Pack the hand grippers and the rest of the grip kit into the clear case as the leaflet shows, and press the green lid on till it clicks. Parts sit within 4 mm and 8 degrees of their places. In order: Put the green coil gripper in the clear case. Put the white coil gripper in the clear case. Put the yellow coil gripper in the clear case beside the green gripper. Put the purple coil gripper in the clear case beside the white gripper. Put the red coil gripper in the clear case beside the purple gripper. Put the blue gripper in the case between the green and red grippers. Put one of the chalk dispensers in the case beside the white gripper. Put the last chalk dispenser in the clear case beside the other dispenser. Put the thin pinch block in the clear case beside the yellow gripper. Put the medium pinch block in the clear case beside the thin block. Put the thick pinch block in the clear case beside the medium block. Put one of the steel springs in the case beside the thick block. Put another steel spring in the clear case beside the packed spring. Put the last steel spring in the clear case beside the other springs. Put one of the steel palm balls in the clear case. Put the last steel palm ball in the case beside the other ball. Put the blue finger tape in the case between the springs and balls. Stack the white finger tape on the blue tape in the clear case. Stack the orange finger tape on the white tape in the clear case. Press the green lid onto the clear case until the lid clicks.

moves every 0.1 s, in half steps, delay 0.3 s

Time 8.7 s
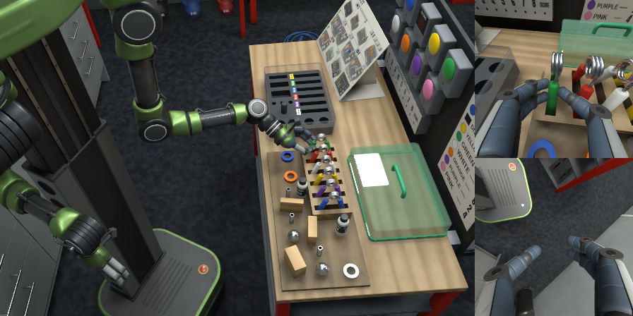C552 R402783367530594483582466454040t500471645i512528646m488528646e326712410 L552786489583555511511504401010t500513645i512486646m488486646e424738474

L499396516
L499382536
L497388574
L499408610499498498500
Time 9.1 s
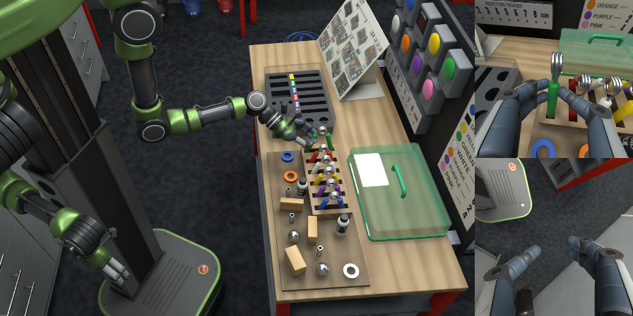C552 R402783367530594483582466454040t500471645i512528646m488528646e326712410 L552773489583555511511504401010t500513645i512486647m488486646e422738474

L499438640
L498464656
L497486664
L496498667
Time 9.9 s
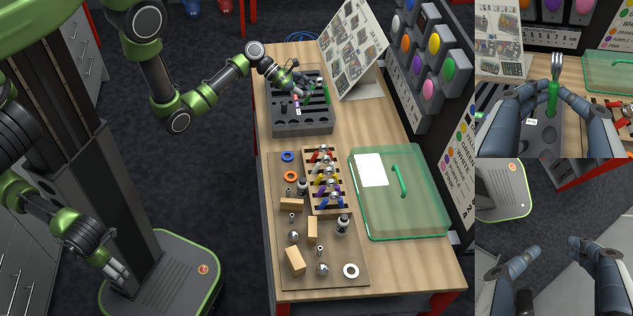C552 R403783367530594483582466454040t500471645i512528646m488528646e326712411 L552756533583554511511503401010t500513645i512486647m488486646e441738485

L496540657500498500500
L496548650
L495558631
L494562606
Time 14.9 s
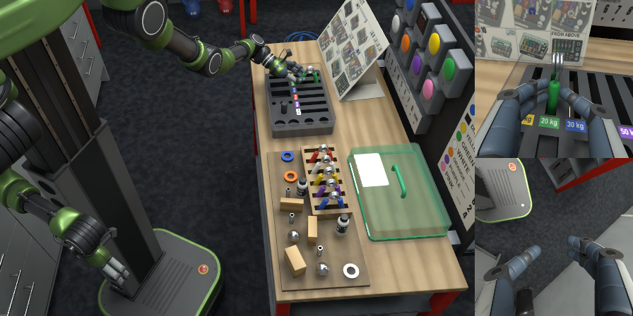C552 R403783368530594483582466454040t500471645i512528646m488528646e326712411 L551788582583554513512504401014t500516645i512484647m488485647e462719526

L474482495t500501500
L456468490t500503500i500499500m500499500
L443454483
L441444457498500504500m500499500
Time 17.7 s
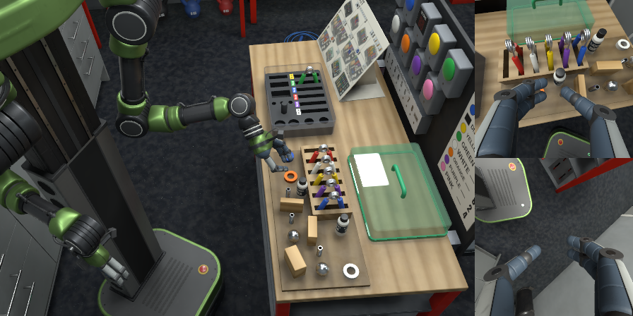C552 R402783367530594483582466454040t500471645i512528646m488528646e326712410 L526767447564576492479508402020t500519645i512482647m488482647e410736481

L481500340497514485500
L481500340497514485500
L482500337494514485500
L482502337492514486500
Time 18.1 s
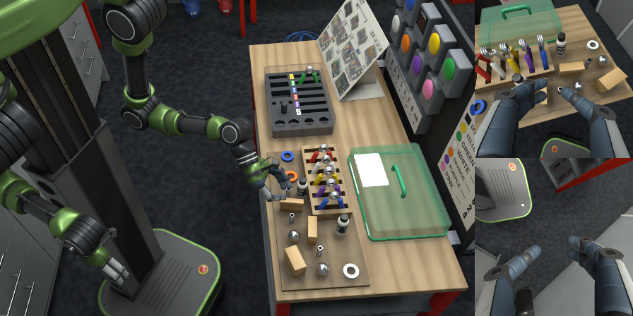C552 R402783367530594483582466454040t500471645i512528646m488528646e326712410 L523767420569572489473511404020t500519645i512482647m488482647e417737487

L482502337489512486500
L481502340489510486500
L481504340488510487500
L481504350488510487500
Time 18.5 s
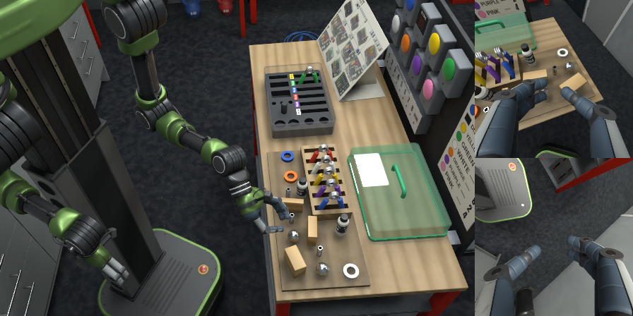C552 R402783367530594483582466454040t500471645i512528646m488528646e326712410 L520767393574565482467511406020t500519645i512482647m488482647e428738482

L483506363486508488500
L486506391487506490500
L491508420
L495506449
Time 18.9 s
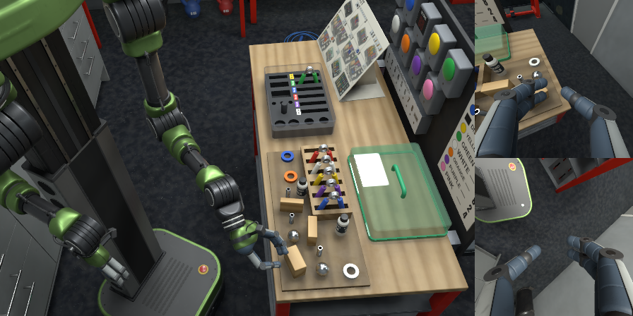C552 R402783367530594483582466454040t500471645i512528646m488528646e326712410 L517768367577558474463508407020t500519645i512482647m488482647e436738470

L497504475
hold
hold
hold
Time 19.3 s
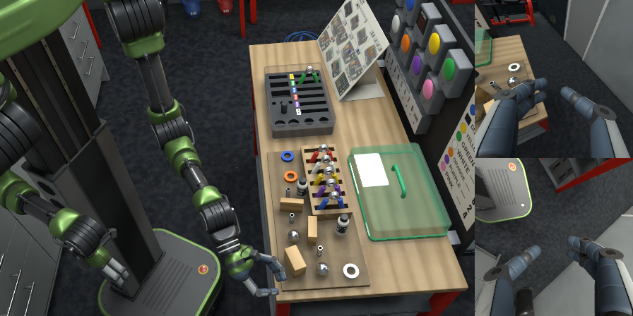C552 R402783367530594483582466454040t500471645i512528646m488528646e326712410 L515769354579554470462505408020t500519645i512482647m488482647e439737463

hold
hold
L501500504
hold
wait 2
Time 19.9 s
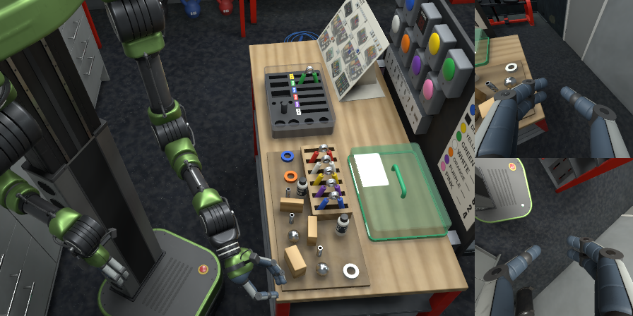C552 R402783367530594483582466454040t500471645i512528646m488528646e326712410 L515769353579554470462505408020t500519645i512482647m488482647e439737463

hold
B500502503
B500507513
B499515528
L502500506 B498522543
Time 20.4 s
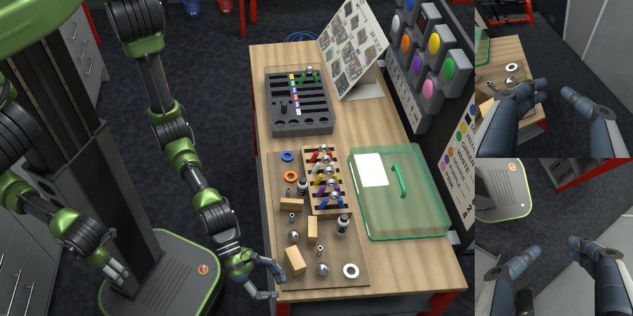C552 R403783367530594483582466454040t500471645i512528646m488528646e326712411 L515769354579554470462505408020t500519645i512482647m488482647e439737464

B498528555
B498533564
B497537570
B496538573
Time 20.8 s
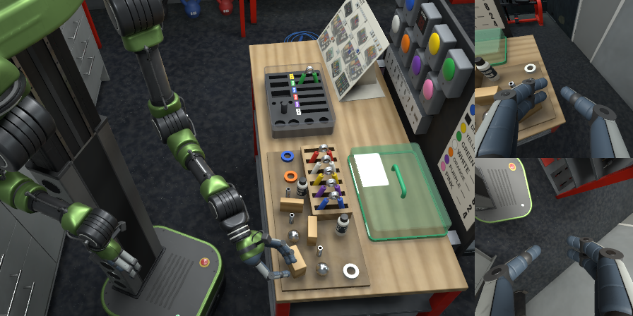C552 R414783377532594487587466464040t500471645i512528646m488528646e332712410 L527769377582554480473505404020t500519645i512482647m488482647e439737478

B496538573
B497536570
B497532563
B498527553
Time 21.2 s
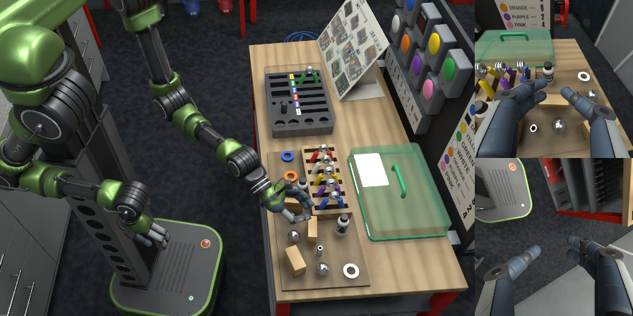C552 R431783399534594494592466483040t500471645i512528646m488528646e344712415 L542770423584554497494505400020t500519645i512482647m488482647e434737502

B498521541
B499513527
B500506513
hold
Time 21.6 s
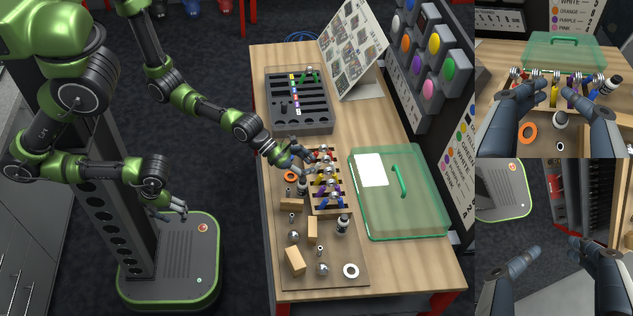C552 R441783418534594499594466498040t500471645i512528646m488528646e353712419 L546769459584554511510504401020t500519645i512482647m488482647e427737520

hold
hold
hold
hold
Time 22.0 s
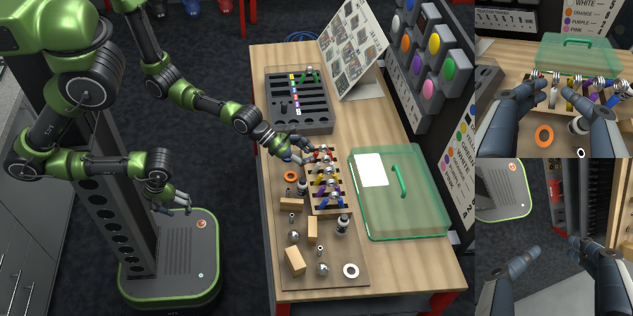C552 R442783420534594500594466500040t500471645i512528646m488528646e354712419 L547769463583554513512505401020t500519645i512482647m488482647e426737522

L498502504
L498508504
L497536502
L497560502
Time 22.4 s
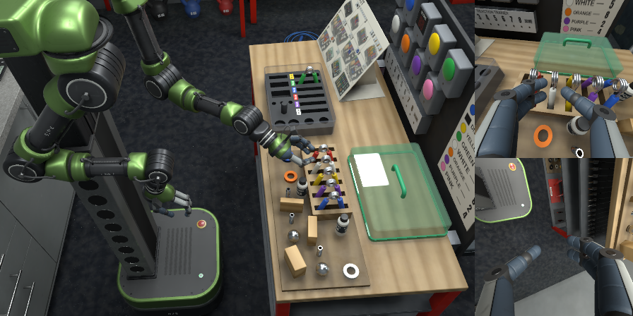C552 R442783420534594500594466500040t500471645i512528646m488528646e354712419 L547769464583554513512505401020t500519645i512482647m488482647e426737522

L497568502
L498556501
L498534501
L498516501
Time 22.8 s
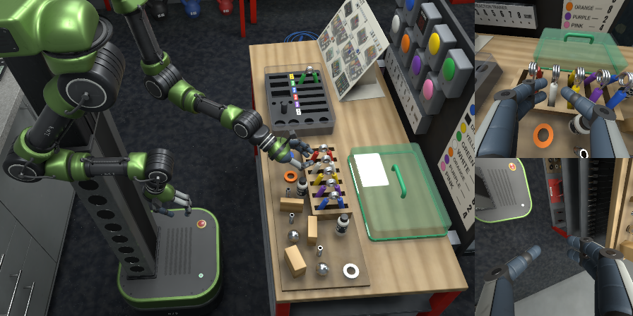C552 R442783420534594500594466500040t500471645i512528646m488528646e354712420 L546777464583554513512505401020t500519645i512482647m488482647e426737522

hold
hold
hold
hold
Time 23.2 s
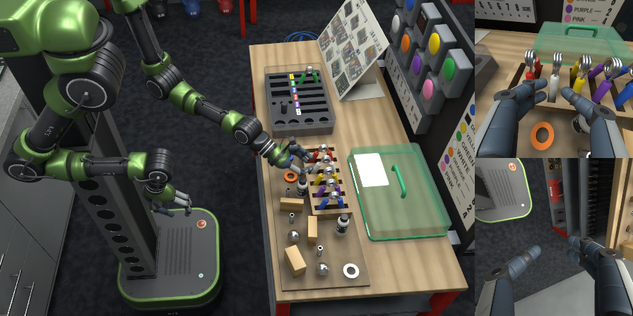C552 R442783420534594500594466500040t500471645i512528646m488528646e354712420 L546782464583554513512505401020t500519645i512482647m488482647e427737521

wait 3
L514510499500498500500
L530518500
L540524503502498499500
L539524506t500496500i500506499m500504500
L526518505t500495500m500505500
Li500506499m500505500
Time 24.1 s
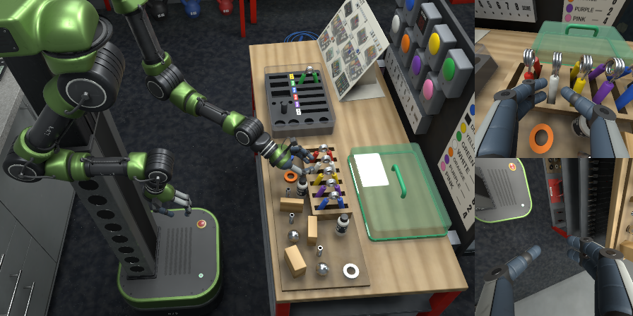C552 R442783420534594500594466500040t500471645i512528646m488528646e354712420 L549784464583554514513505401020t500519645i512482647m488482647e430736519

Lt500495500i500501500m500505500
Lt500497499i500503499m500503499
Lt500489495i500509496m500509496
Lt500482490i500516493m500515493
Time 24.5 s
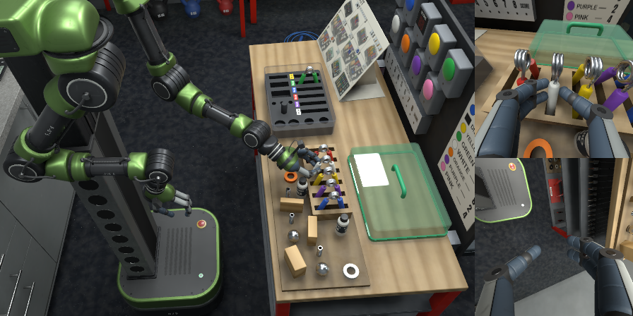C552 R442783420534594500594466500040t500471645i512528646m488528646e354712420 L554786465583553514513505401014t500516646i512485647m488485647e433736518

Lt500480490i500517493m500516493
L498494501m500516493
L497478500
L497458500
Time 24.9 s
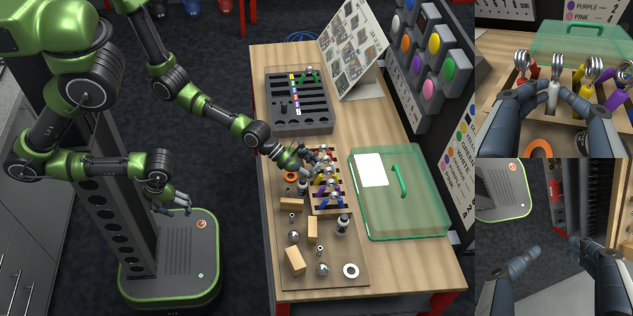C552 R442783420534594500594466500040t500471645i512528646m488528646e354712420 L554787465583553514513505401010t500514644i512486646m488486646e433736518

L499440498
L498426501
L500404510
L498388524
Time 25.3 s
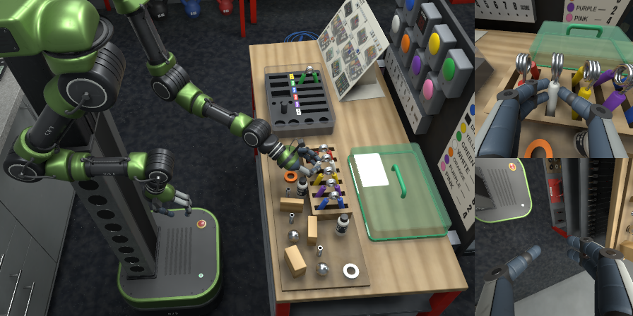C552 R442783420534594500594466500040t500471645i512528646m488528646e354712420 L554783465583553514513505401010t500514644i512486646m488486646e432736519

L499386556497498500500
L499398586
L498422618
L499446637
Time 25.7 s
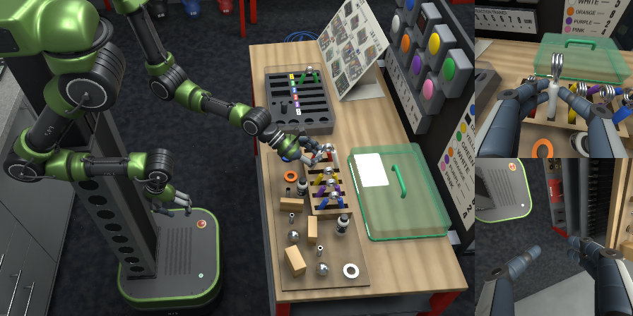C552 R442783420534594500594466500040t500471645i512528646m488528646e354712420 L554767467583554514513505401010t500513644i512486646m488486646e430737521

L498468648500500500500
L498482653
L498492653497500500500
L498502653
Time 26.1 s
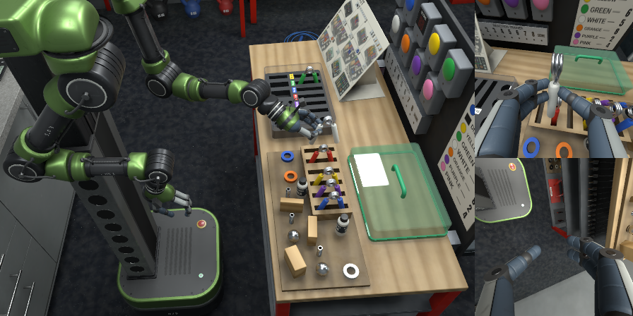C552 R442783420534594500594466500040t500471645i512528646m488528646e354712420 L554755486583554514514504401010t500513644i512486646m488486646e424738526

L500512652
L498524648
L498546638
L497568621498500501500
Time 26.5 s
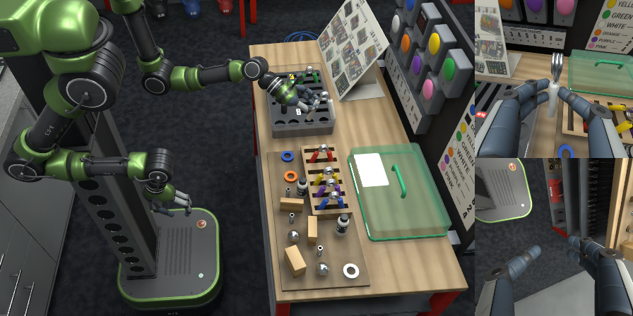C552 R442783420534594500594466500040t500471645i512528646m488528646e354712420 L554754512583554512513503401010t500513644i512486646m488486646e420738530

L498584588
L499590556
L499578528500498500500
L497558512
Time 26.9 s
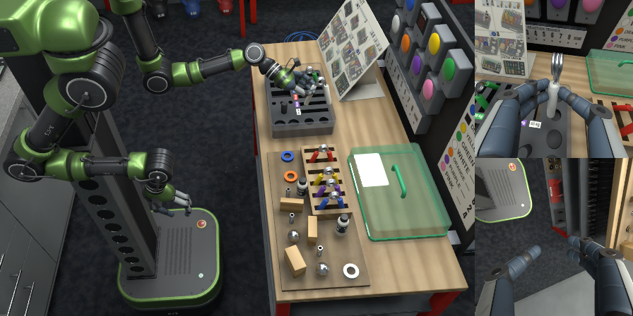C552 R442783420534594500594466500040t500471645i512528646m488528646e354712420 L554762534583554512513502401010t500513644i512486646m488486646e421738531

L498532504
L497514500
hold
hold
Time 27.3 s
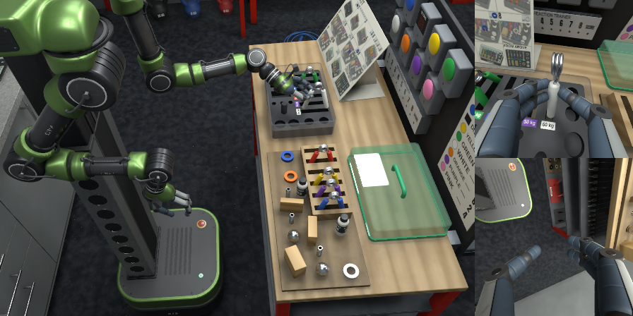C552 R442783420534594500594466500040t500471645i512528646m488528646e354712420 L554775540583555512513501401010t500513644i512486646m488486646e421738532

hold
hold
Lt500482492i500517493
hold
L499498498
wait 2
L497498500500500497500
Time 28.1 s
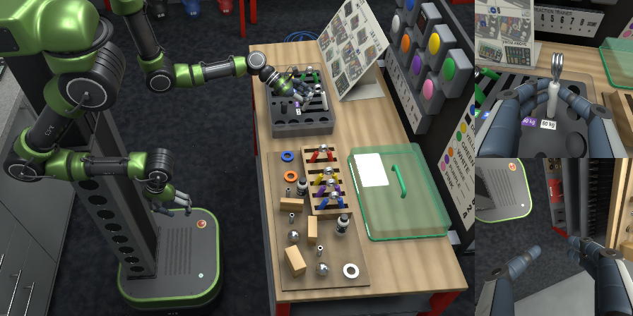C552 R442783420534594500594466500040t500471645i512528646m488528646e354712420 L554776540583555512513502401010t500514644i512486646m488486646e421738532

L497500500504498495500
L494504499505498494500
L496508498
L497510500
L498512501
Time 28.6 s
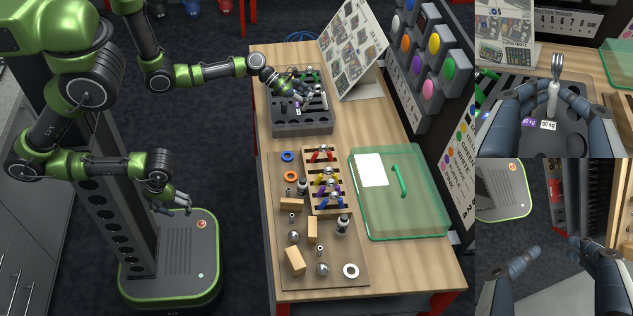C552 R442783420534594500594466500040t500471645i512528646m488528646e354712420 L554776540584553513514503401010t500514644i512486646m488486646e420738531

L498512501
L498512501
L499512498
L499512498
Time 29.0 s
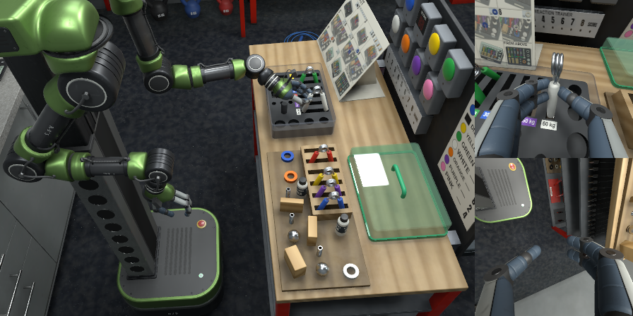C552 R442783420534594500594466500040t500471645i512528646m488528646e354712420 L554778540584552514514504401010t500514644i512486646m488486646e420738531

L499512498
L497512500
L497512500
L497512500
